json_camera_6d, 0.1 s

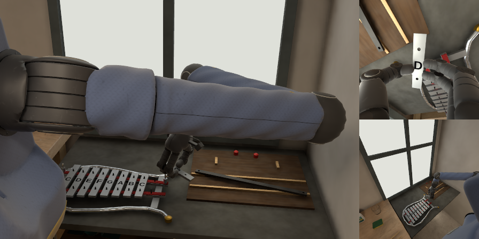R -17 176 1411, -14 83 54, -59 37 -72, 18, tips 0 -23 158, 15 18 160, -15 18 160. Base. Camera 827, 2 -91 -41
{"arm": {"position": [-0.017, 0.176, 1.411], "rotation": [0.795, 0.415, -0.442, -0.590, 0.366, -0.719], "gripper": 0.018, "thumb": [0.000, -0.023, 0.158], "index": [0.015, 0.018, 0.160], "middle": [-0.015, 0.018, 0.160]}, "base": [0.000, 0.000, 0.000]}

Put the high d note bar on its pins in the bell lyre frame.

{"arm": {"position": [-0.029, 0.179, 1.406], "rotation": [0.953, 0.264, -0.147, -0.260, 0.469, -0.844], "gripper": 0.003, "thumb": [0.000, -0.009, 0.150], "index": [0.015, 0.008, 0.155], "middle": [-0.015, 0.007, 0.155]}, "base": [0.000, 0.000, 0.000]}
